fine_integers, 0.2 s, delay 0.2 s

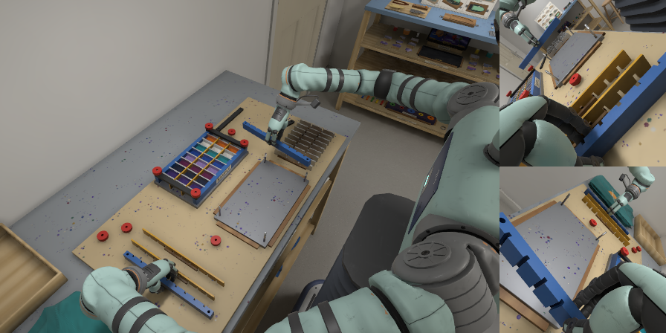R 493 -152 115, 0 -9 -100, 12 99 -9, 10, tips 13 29 104, 17 51 106, 3 51 105. L 498 364 33, 0 -8 -100, -1 100 -8, 18, tips 12 -24 105, 20 -55 105, 5 -55 105. Base. Camera 196 530 784, 34 -59 -73, -84 -54 5
49274,-15195,11474,1863,31256,-1465,951,1321,2862,10422,1725,5079,10574,311,5066,10508,49816,36424,3269,-157,31353,-1274,1847,1240,-2400,10453,2015,-5513,10520,530,-5500,10518,0,0,0

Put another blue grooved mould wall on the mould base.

49644,-11769,12108,6511,30711,-1273,0,1475,3997,10041,1692,4324,10326,330,4739,10369,49865,36424,3255,-155,31356,-1274,1867,1251,-2375,10457,2034,-5540,10540,528,-5505,10522,-8,-9,-1
